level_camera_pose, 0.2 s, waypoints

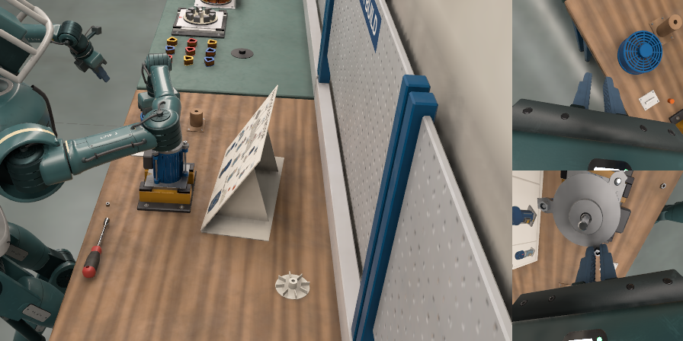R -221 1023 1640, 0 100 0, -90 0 -44, 9. L -445 1026 1959, 34 87 37, 73 0 -68, 20. Base. Camera 1211, 3 57 82, 100 -6 0
R445756660500600500410500456009 L389756740534587537573500432020 B500500500

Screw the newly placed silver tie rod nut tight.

R445755660499600500411500455017 L389756740534587536573500431020
